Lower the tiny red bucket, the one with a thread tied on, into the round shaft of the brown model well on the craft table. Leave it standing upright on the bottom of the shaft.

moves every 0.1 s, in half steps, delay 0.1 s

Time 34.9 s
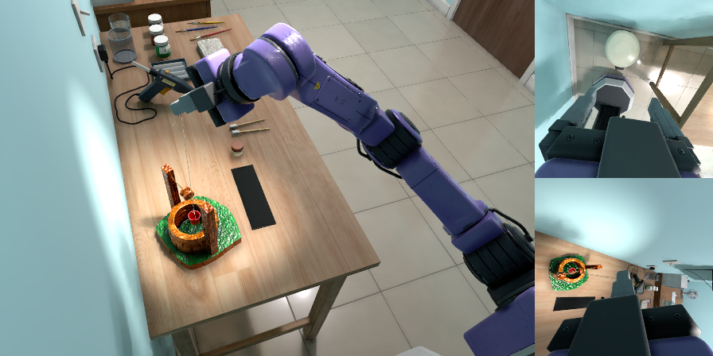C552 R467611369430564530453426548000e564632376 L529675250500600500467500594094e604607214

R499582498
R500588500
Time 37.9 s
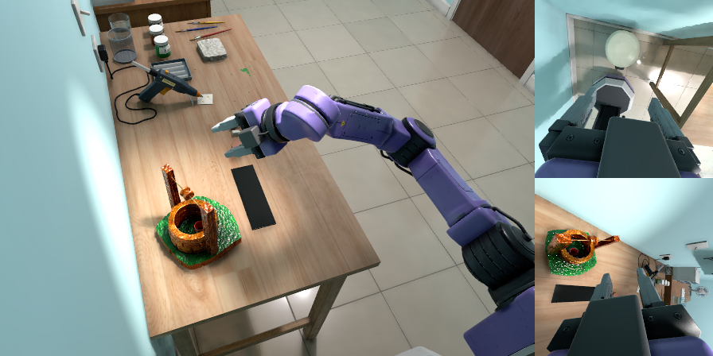C552 R483645384429564530453426548046e586656398 L529675250500600500467500594094e604607214

hold
hold
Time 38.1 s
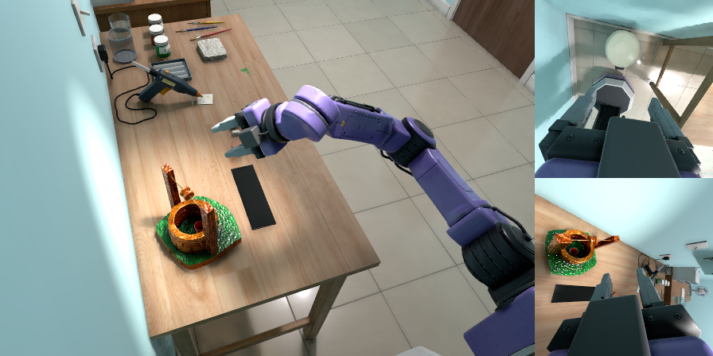C552 R483645384429564530453426548046e586656398 L529675250500600500467500594094e604607214

hold
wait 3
R500472500500500500524
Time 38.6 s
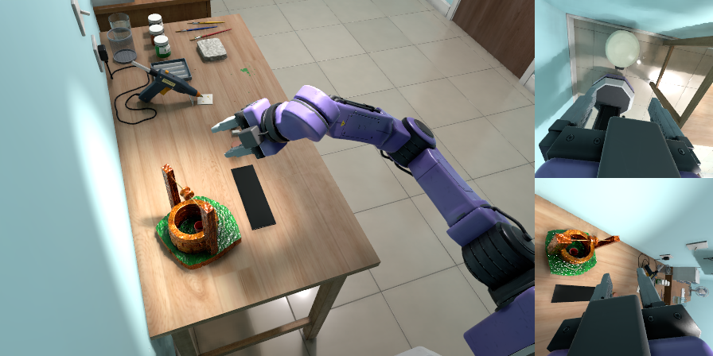C552 R483645384429564530453426548046e586656398 L529675250500600500467500594094e604607214

R500446500
R502414499
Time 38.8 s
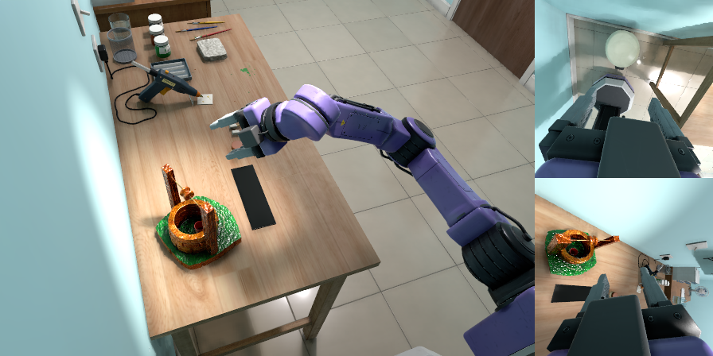C552 R483644385429564530453426548069e585656398 L529675250500600500467500594094e604607214

R502400499
R501404497
